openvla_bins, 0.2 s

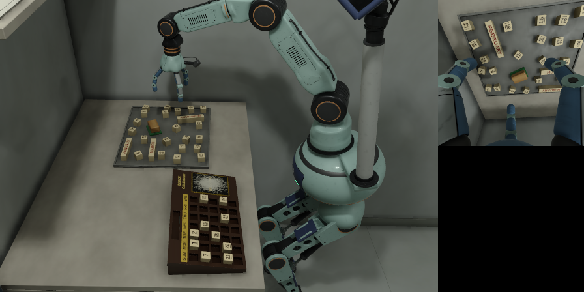R -172 -215 1577, -3 80 60, -58 48 -66, 126, tips 0 -71 147, 61 35 147, -61 35 147. Base. Camera 960, 2 -80 -60

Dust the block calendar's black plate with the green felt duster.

108 146 134 127 151 145 198 128 132 128 122 125 128 134 125 128 128 128 128
